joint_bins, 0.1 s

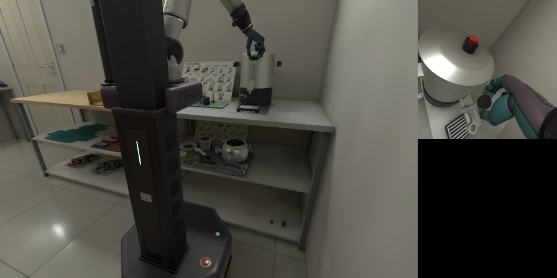R joints 30 21 14 92 -39 43 59, 559 -229 1066, 0 0 -100, 59 -81 0, 29, tips 15 25 124, 24 70 125, 6 69 125, -10 40 65, -21 39 59. Torso joints 664. Base. Camera -598 -419 1044, 86 35 -37, 37 -93 -2

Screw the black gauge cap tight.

113 133 118 119 121 151 164 31 128 131 127 128 126 128 128 127 128 128 128 127 128 128 128 128 128 128 128
